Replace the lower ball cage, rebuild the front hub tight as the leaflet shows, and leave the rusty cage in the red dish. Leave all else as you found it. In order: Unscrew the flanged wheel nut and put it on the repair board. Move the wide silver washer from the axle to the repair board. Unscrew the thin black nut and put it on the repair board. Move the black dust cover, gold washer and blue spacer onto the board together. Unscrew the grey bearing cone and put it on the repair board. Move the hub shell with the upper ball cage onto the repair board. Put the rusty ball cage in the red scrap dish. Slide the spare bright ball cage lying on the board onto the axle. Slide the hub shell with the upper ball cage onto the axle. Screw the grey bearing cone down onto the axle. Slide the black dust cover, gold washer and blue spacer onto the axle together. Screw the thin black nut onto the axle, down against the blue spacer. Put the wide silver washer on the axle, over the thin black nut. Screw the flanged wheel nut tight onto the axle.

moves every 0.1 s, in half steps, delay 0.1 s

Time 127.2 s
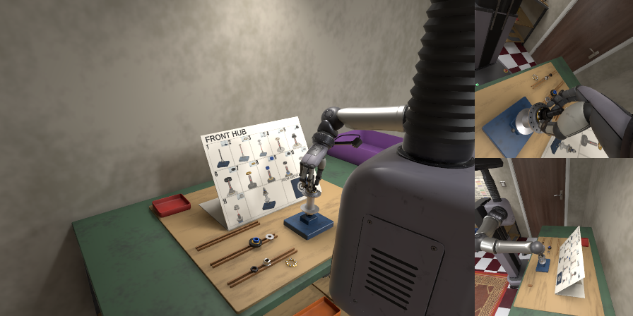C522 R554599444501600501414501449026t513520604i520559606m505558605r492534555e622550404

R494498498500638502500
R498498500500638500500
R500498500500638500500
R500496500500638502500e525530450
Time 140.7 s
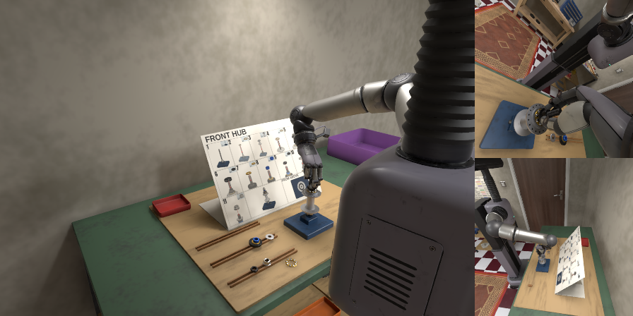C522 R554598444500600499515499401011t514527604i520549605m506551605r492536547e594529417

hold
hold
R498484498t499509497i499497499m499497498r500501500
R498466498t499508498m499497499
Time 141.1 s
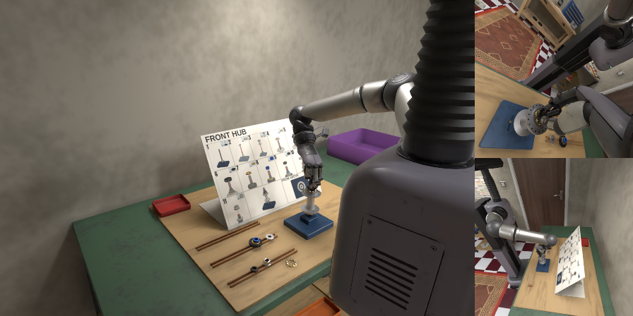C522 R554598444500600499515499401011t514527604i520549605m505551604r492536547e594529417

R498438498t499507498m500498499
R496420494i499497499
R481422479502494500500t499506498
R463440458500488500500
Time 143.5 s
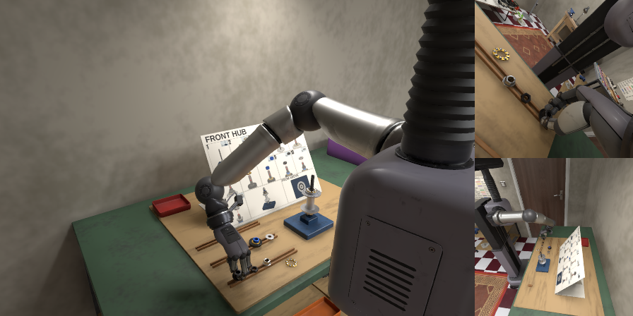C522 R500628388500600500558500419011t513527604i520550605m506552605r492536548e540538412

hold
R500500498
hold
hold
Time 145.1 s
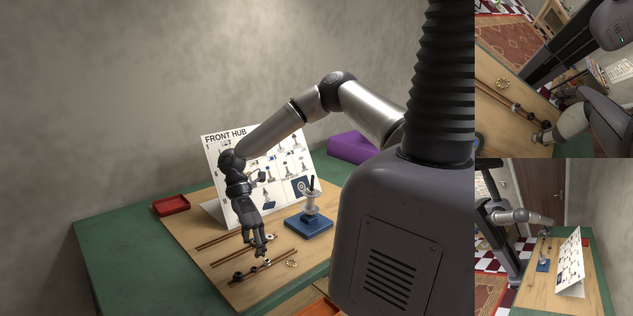C522 R512611401499600500532500405066t513500604i520579606m506578605r492534555e562526417

R575422575500554498500t500499500
R575422575500554500500
R575422575500554500500e629496488
R577424577500554500500e621504482
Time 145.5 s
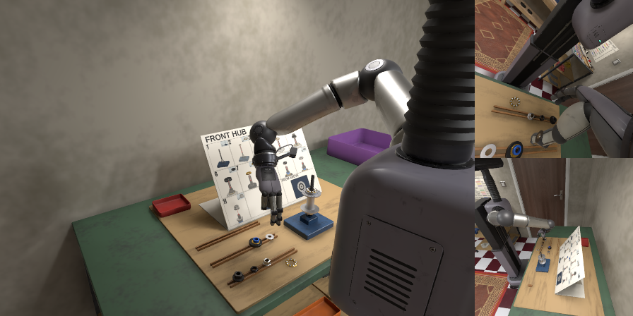C522 R525598414499600500500500400067t513499604i520579605m506579605r492534555e584522417

R577426577498556498500
R577432579500558498500
R575448577500568498500
R573466575500582498500
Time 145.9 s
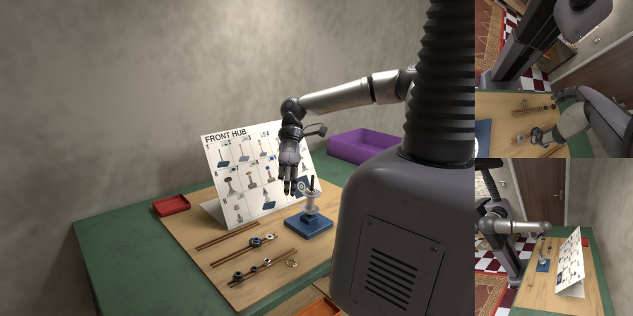C522 R538587428500600500466500406067t513499604i520579605m506579605r492534555e603524412

R572484571500594498500e606594465
R566498568500600500500e600640464
R558506562500594500500e579652463
R551508553500584500500e552624463
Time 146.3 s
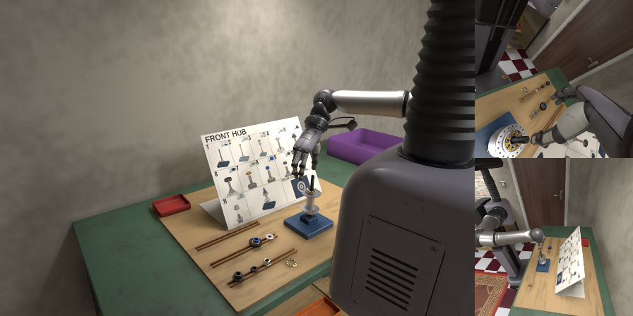C522 R550585440499600500422500438067t513499604i520579605m506579605r492534555e620543406

R534506536500556498500e528572474
R519502517500530498500
hold
hold
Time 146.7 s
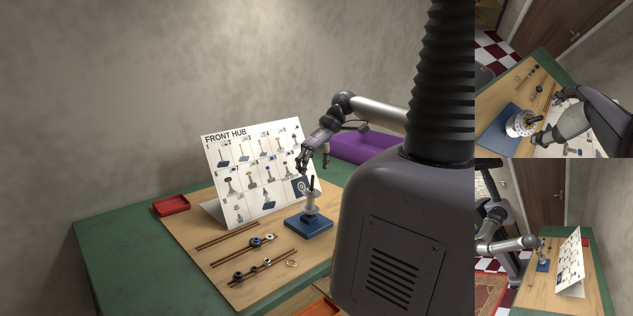C522 R554586444500600500409500459067t513499604i520579605m506579605r492534555e623553403

hold
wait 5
R498518500
R496536502
R498554502
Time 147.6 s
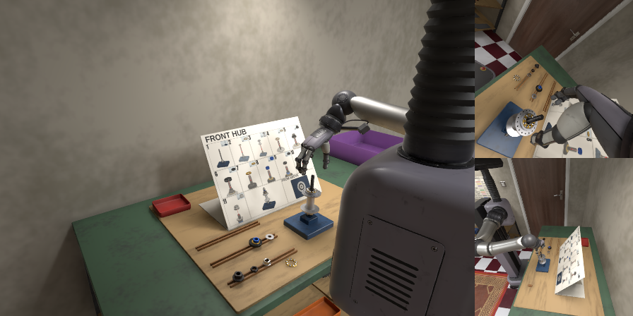C522 R554587444500600500409500459067t513499604i520579605m506579605r492534555e623553403

R498562502
R498566500
R498566498
R498562498
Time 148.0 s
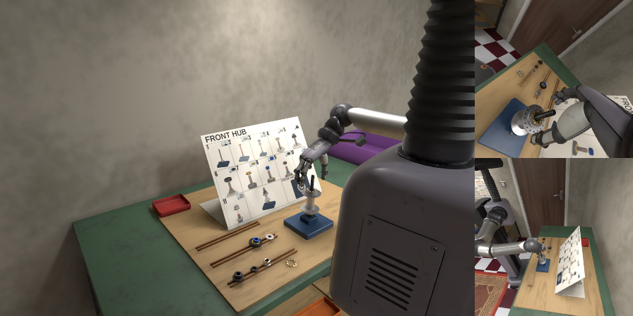C522 R554598445500600500409500459067t513499604i520579605m506579605r492534555e623553403

R500554498
R500536500
hold
R498504498
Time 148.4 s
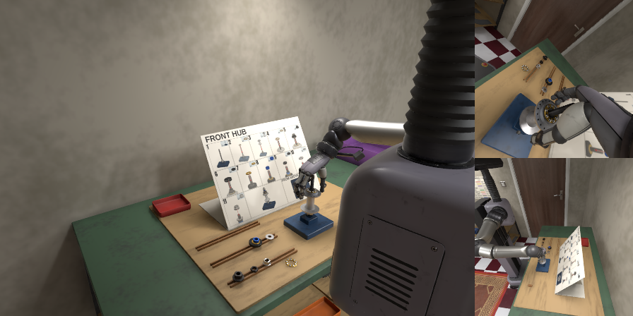C522 R554606445500600500409500459067t513499604i520579605m506579605r492534555e623553403

hold
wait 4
R496496498
hold
hold
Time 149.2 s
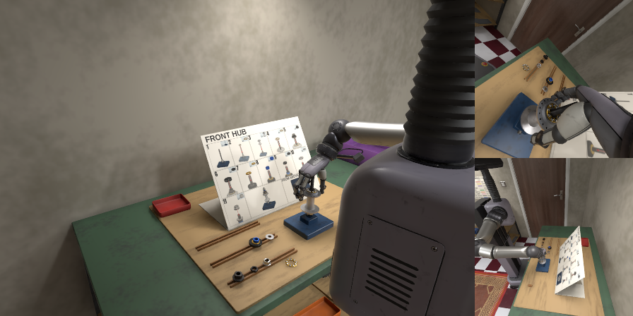C522 R554606445500600500409500459067t513499604i520579605m506579605r492534555e623553403

hold
hold
Rt500505500i500496500m500495500
hold
Rt500505500i500496500m500495500
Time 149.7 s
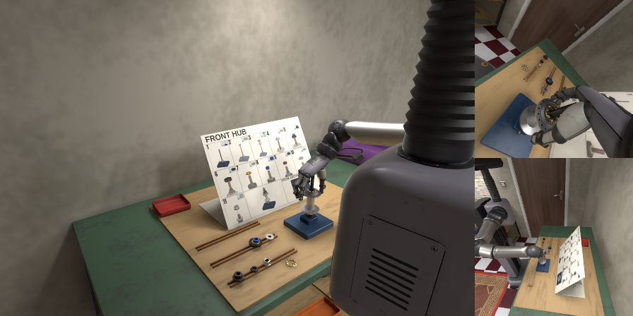C522 R554606445500600500409500459061t513502604i520577605m506575605r492534555e623553403

Rt500505500i500496500m500495500
Rt500505500i500496500m500495500
Rt500505500i500496500m500495500
Rt500505500i500496500m500495500
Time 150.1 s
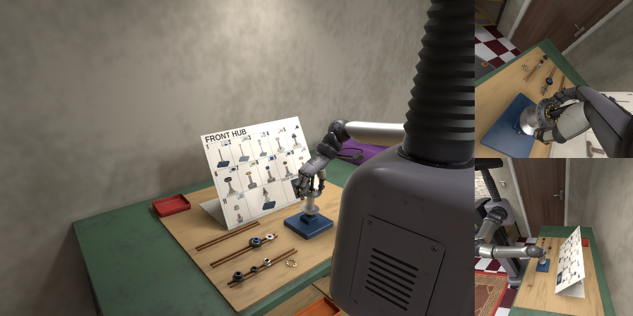C522 R554606445500600500409500459051t513507604i520572605m506570605r492534555e623553403

Rt499500500i500495500m500495500
Rt500499500i500495500m500501500
Rt500502500i499500500m499500500
Rt501508500i499500500m500499500r500500499
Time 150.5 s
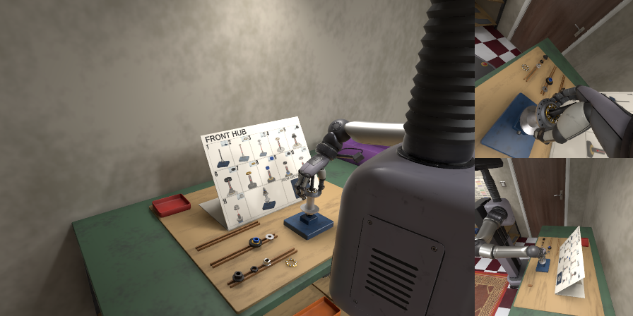C522 R554606445500600500409500459049t512506604i520569606m505568605r492534555e623553403

Rt501510500i499499500m500496500r500500497
R500490500i500497500
R500476498i500496499m500496499
R498450498r500500498
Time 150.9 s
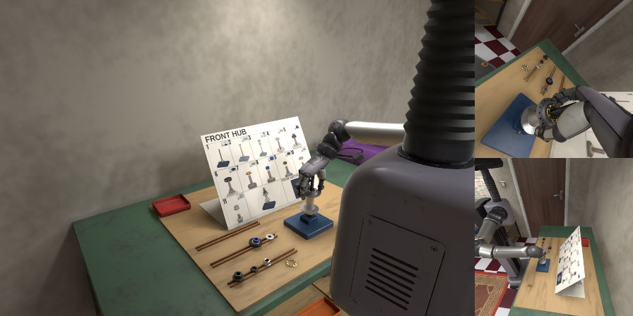C522 R554605445500600500409500459046t513510605i520570605m505567605r492534553e623553403

R498424498t500506499i500496500r500500498
R498402498t500507499r500500498
R498394498
R498390498r500501498
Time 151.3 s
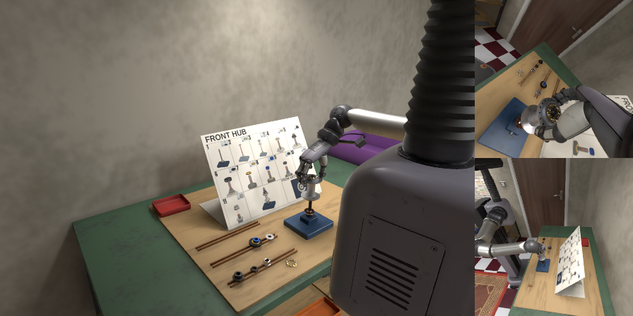C522 R554591445500600500409500459045t513510604i520569605m505566605r492534550e623553403

R498390498
R508404505500508500500
R523428515500524500500
R550458533500540500500r500501499e513520487
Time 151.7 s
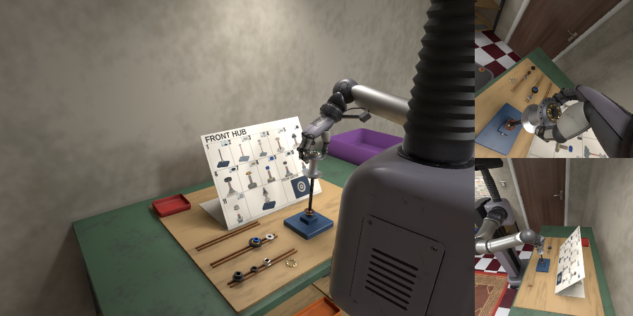C522 R555575446500600500407500463042t513512604i520568605m505565605r492535549e623550404

R577486553498550500500t500506500i500494500m500497500e517530481
R590514564498556498500m500497500
R592542564500560498500t500506500m500497500
R577572555500560496500t500507499
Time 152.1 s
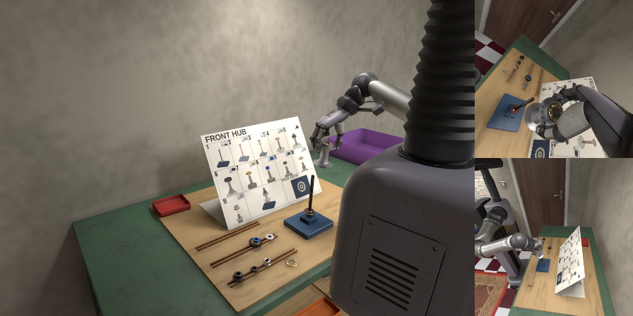C522 R569576456500600499400500493040t513512604i521567606m505563605r492536548e626556400

R556598540500558494500
R536614526499556492500
R525624520499554490500
R521626515499552490500e512538467
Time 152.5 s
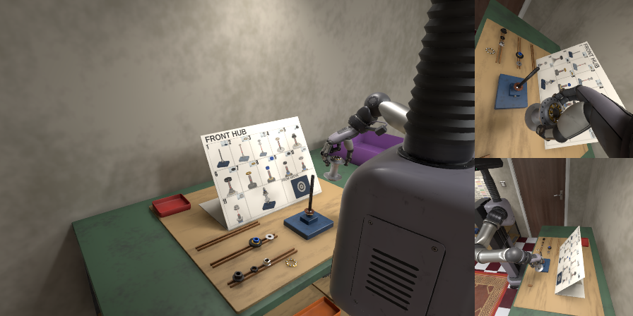C522 R577594462503600498404504527040t512513604i521567606m505563605r492536548e629564394

R517626513501548492500e508536470
R513616509500538494500e506528476
R508600505e501522486
R502576500500510498500t502507499i499496499
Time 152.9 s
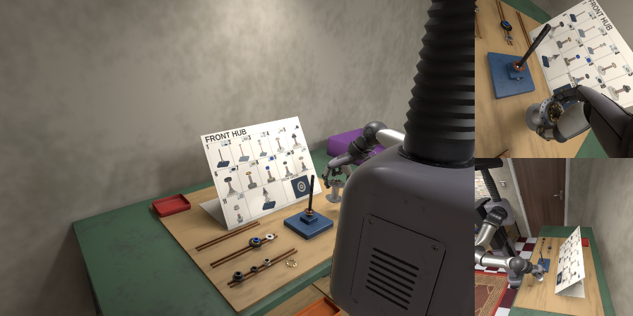C522 R580614464507600496413508548040t512513604i521567606m505563605r492536548e630569390

R500548498
R498526498
R498512498
hold
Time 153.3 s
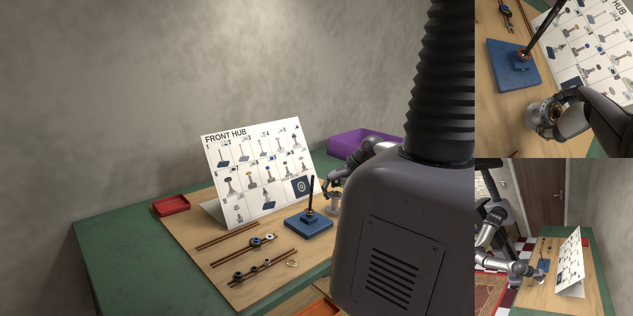C522 R580621464507600496413508549039t513513604i520567605m505563605r492536548e630570389

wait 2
Rt500505500i499497500m500499500
Rt500502500i500499500
Rt500499500i500501500m500501500
Rt500498500i500502500m500502500
Rt500497500i500503500m500504500
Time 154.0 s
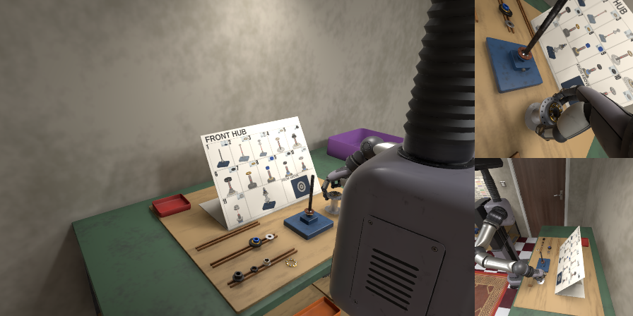C522 R580621464507600496413508549042t513511604i520568605m505564605r492536548e630570389

Rt500496500i500504500m500505500
Rt500489500i500513500m500514500r500499503
Ri500514500r500499505
R498482498i500507500
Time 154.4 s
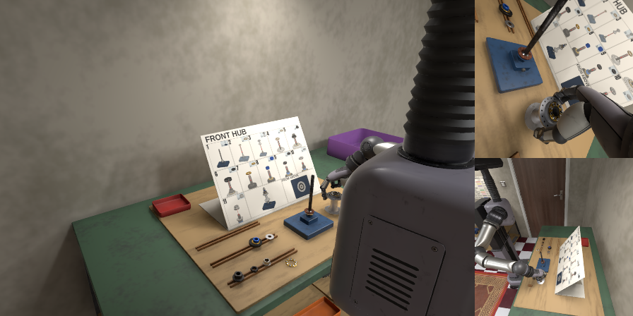C522 R580621464507600496413508549063t513503604i520580605m505576605r492535551e630570389

R498466498i500499500r500499504
R498446500r500499503
R496436498500502500500
R481430485502512502500e507502488
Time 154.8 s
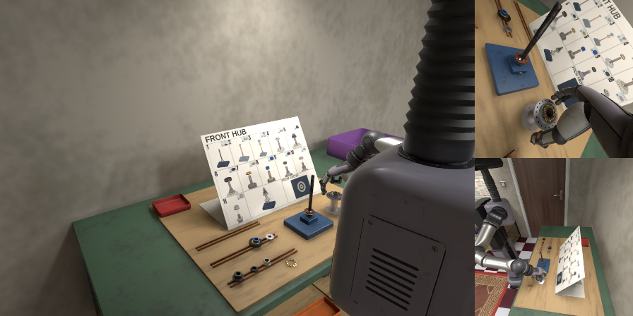C522 R580614464507600496413508549067t513500604i520579605m505579605r492533555e631569390

R462430470504526504500e509512479
R445428456505538508500
R435422450507544508500
R431418448507548508500
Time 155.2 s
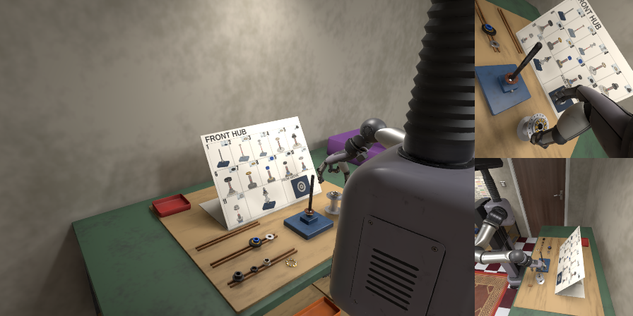C522 R572602458503600498424503565067t513500604i520579605m505579605r492533555e632570386

R429418445506550506500t499500500
R427418447504550504500
R427420447500548502500
R437430454500542500500
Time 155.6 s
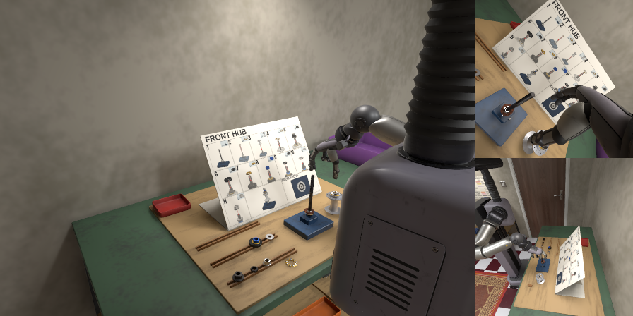C522 R561588449500600500445500583067t512499604i520579605m505579605r492533555e632567389

R450444463500534500500
R469464476500522500500
hold
R494494496
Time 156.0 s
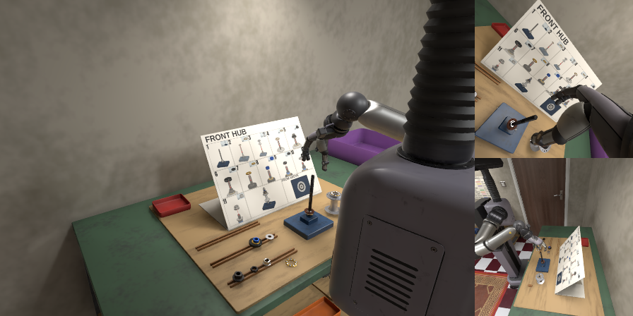C522 R554581444500600500459500591067t512499604i520579605m505579605r492533555e630561394

hold
hold
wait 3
R504498498 B502502500
R510498501 B504504500
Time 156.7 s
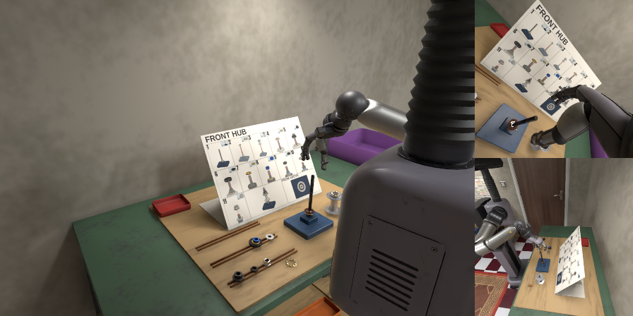C522 R554581444500600500459500591067t512499604i520579605m505579605r492533555e629561394

R516498501e503524486 B506507500
R520500501e505528482 B507509500
R528500502 B508510500
R532500500 B509511500
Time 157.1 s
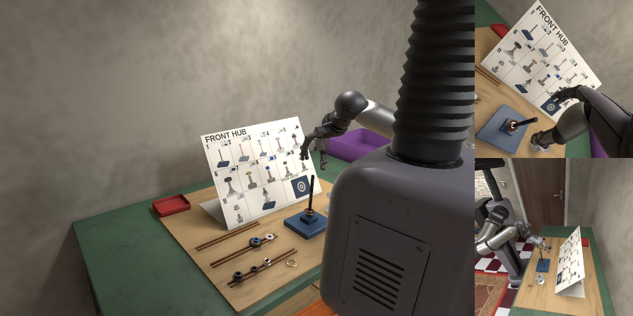C522 R553581444500600500459500591067t512499604i520579605m505579605r492533555e626565391

R536498502 B509511500
R534500502 B509511500
R532498502 B509511500
R530500502 B508510500
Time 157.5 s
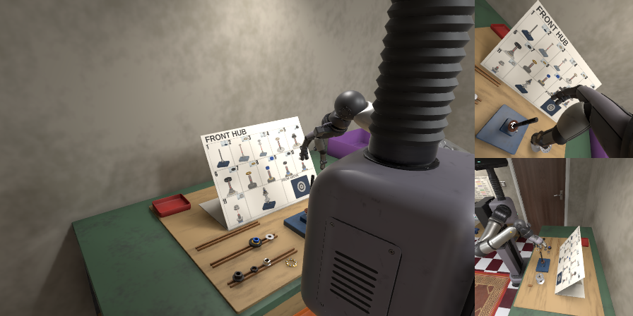C522 R553581444500600500459500591067t512499604i520579605m505579605r492533555e621569387

R526498502 B507508500
R522500499 B505506500
R516500501 B504505500
hold
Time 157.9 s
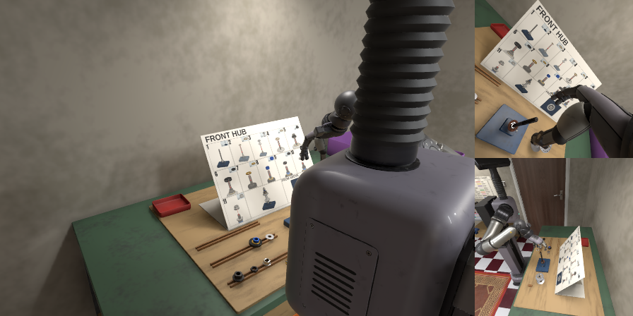C522 R554581444500600500459500591067t512499604i520579605m505579605r492533555e618571384

R502498498
hold
hold
hold
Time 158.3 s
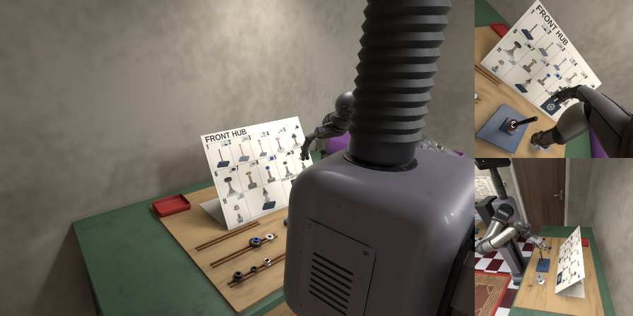C522 R554581444500600500459500591067t512499604i520579605m505579605r492533555e618571384

hold
hold
hold
R498498500e498508506
Re497514510
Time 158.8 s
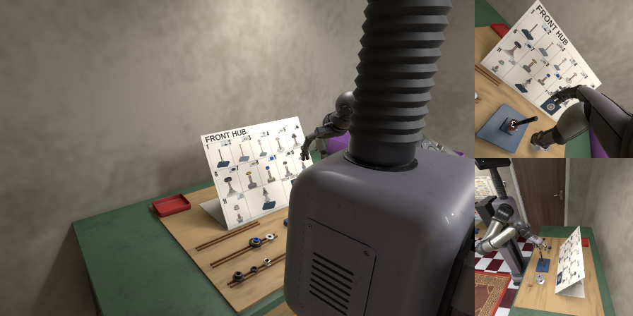C522 R554581444500600500459500591067t512499604i520579605m505579605r492533555e618571384

Re497520514
Re495522516
R498496498e495524518
Re495526520
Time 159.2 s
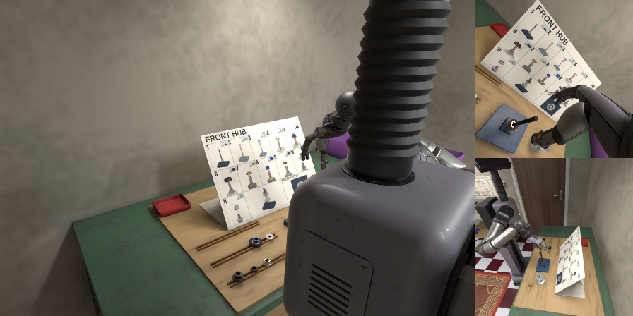C522 R554581444500600500459500591067t512499604i520579605m505579605r492533555e617575386

Re495528522
Re492528524
Re492528524
R498498500e492526524
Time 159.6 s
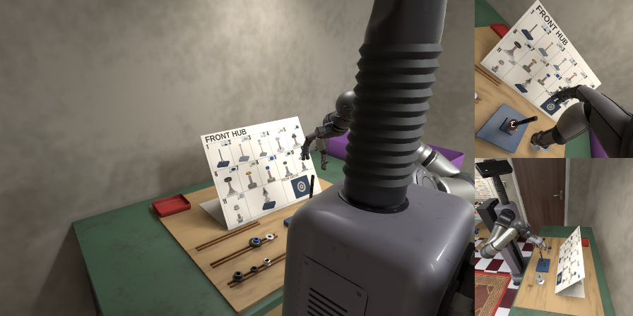C522 R554581444500600500459500591067t512499604i520579605m505579605r492533555e616579390

Re490526523
Re491524521
Re493522518
R498500498e493518514
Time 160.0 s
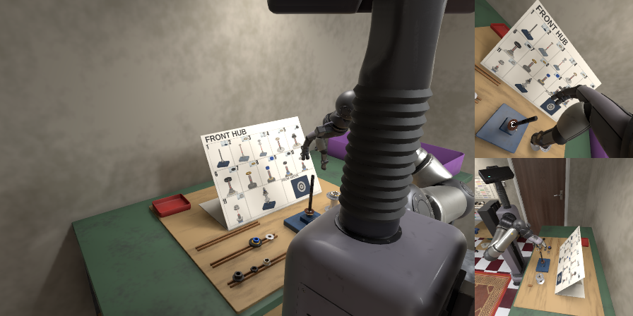C522 R554581444500600500459500591067t512499604i520579605m505579605r492533555e614583394

Re495514512
R498500500
hold
hold
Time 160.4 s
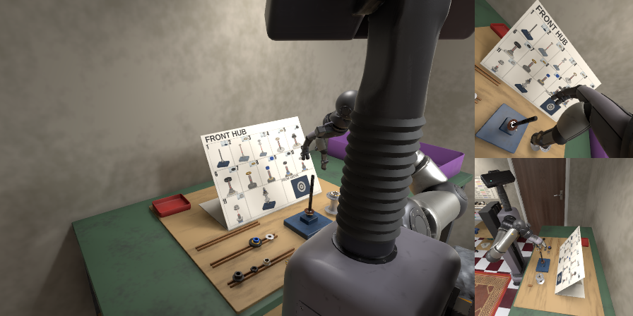C522 R554581444500600500459500591067t512499604i520579605m505579605r492533555e614585395

R498500498
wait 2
R498496498
R498482498
R498464500
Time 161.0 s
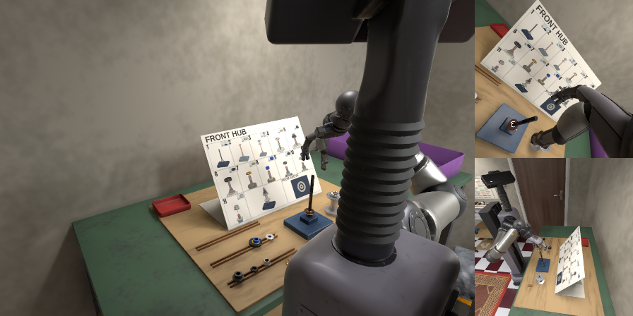C522 R554581444500600500459500591067t512499604i520579605m505579605r492533555e614585395

R498446500
R498446500500500502500
R506488502493500514500
R516542507488500527500e520548467
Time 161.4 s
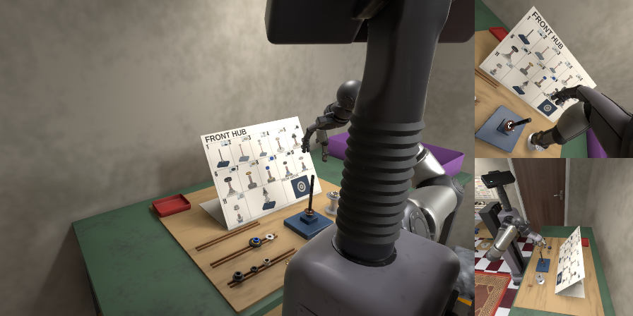C522 R554573444499600500459500591067t512499604i520579605m505579605r492533555e612581398

R525590510481500539500
R531614512479500547500
R531624512479500551500
R527626512479500551500
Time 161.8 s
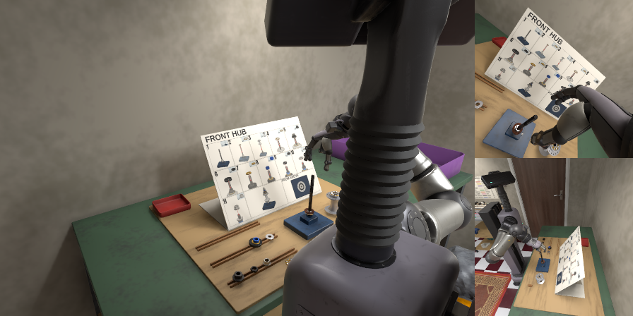C522 R558587446477597489458500591067t512499604i520579605m505579605r492533555e617596387

R523612510481500543500e498584432
R519590509484502535500e491564449
R512556505491502521500
R504528502495500512500
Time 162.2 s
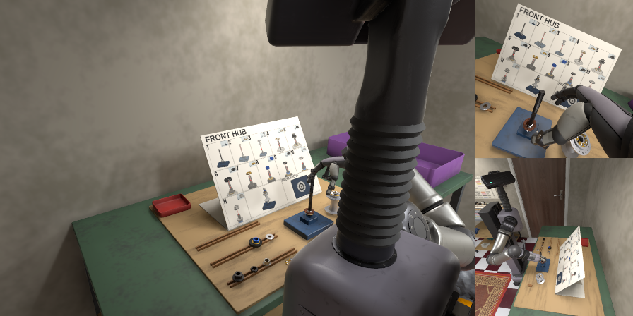C522 R561605448454587479459500591067t512499604i520579605m505579605r492533555e616608377

hold
hold
hold
hold
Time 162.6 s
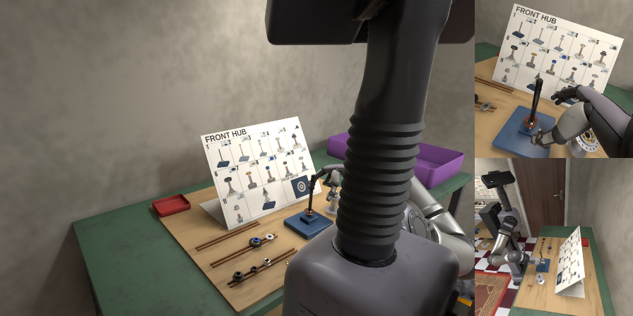C522 R561607448452585478458500591067t512499604i520579605m505579605r492533555e616608377

Rt500499500i498502500m500496500
Rt500496500i496505500m499479493
Rt500492500i494508499m499465478
Rt500491499i494507498m500466465
Rm500478466
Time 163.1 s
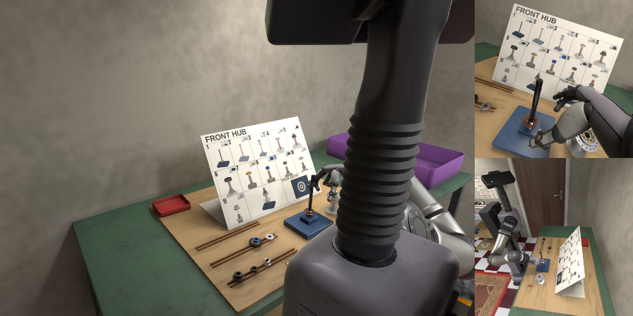C522 R561607448452585478458500591061t512492604i515587604m504545585r492533555e616608377

Ri498502499m500492479
Rm501498494
Rm501499497
hold
hold
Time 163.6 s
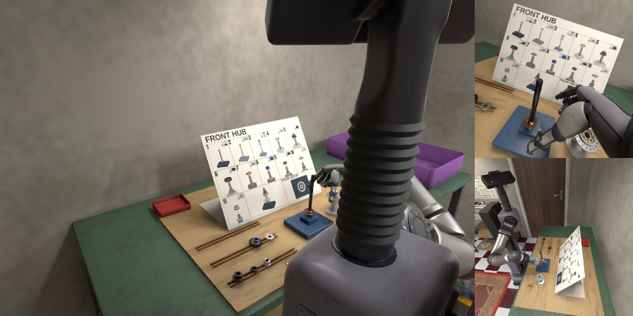C522 R561607448452585478458500591061t512490603i513589603m505537564r492533555e616608377

hold
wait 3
R490518495t501506501i500495501
R483536491t501515501i500483502
R475552488t500515501i500482502
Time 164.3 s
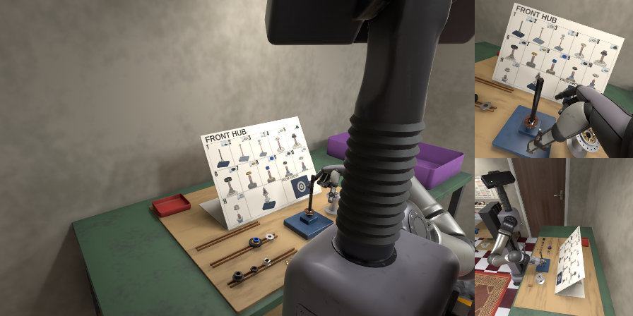C522 R560609447452585478458500591051t513495604i513583605m506536563r492533555e616609375

R473556486t500513500i500485501
R471554486t500505500i500499500e493522480
R473546486t500506500i500495500m500500498r500500499e493520484
R481530491t500505500i500497500m500500499r500500501
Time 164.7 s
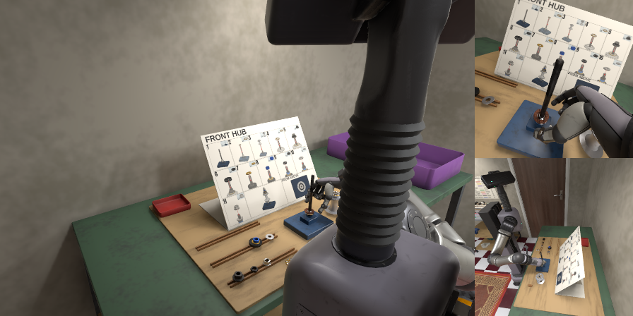C522 R556618445452585478458500591034t513507605i513571606m506536563r492533555e616612372

Rt500503500i500497500r500501500
Rt500508499i500493499m500500498r500501498
Rt500501500i500498500m500500501r499500500
R498500500t500505499i500494499m500500499r500500499
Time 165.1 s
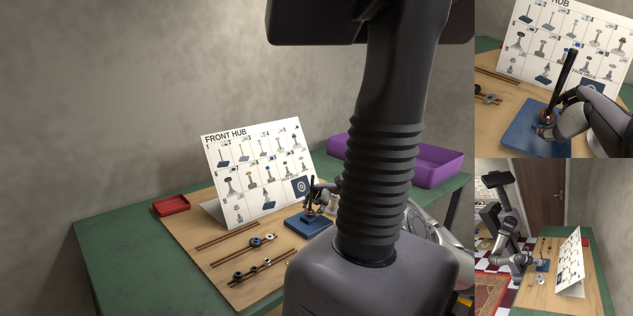C522 R555620445452585478458500591024t513514604i513564605m506536561r492534554e615613371

Rt500498500i500503500m500500501r500500502
Rt500504500i500495500r500500501
hold
hold
Rt500504500i500495500
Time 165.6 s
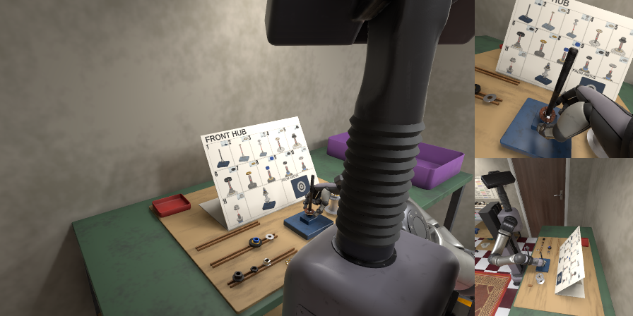C522 R555620445452585478458500591019t513516604i513560605m506536562r491534555e615613371

Ri500495500
Rt500503500i500499500
Rt500504500
Rt500503500i501495499
Rt500504499i501492498m500500498r500500498
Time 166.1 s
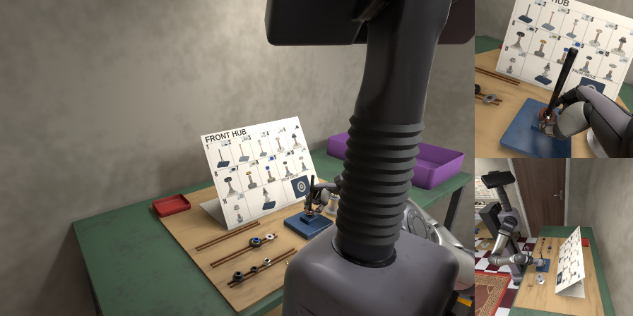C522 R555620445452585478458500591016t513519604i513559606m506536562r491534555e615613371

Rm500500497
R498490498t500504499i500492498r500500497
R498476498t500505499m500500497
R498450498r500500498
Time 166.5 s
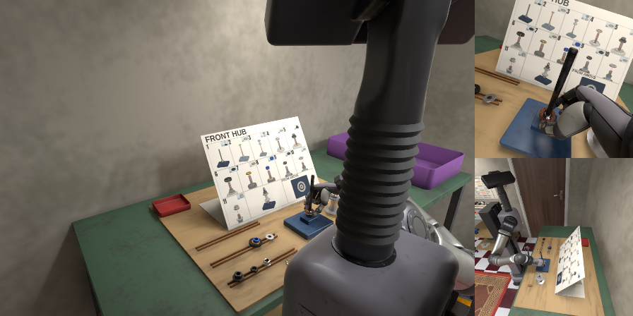C522 R555620445452585478459500591015t513519604i512557605m506536559r491534553e615613371

R498422498i501493499m500500498r500500498e502476532
R498400500e501468542
R498388500i501494499m500501498r500501498e501462548
R498384500e501454552
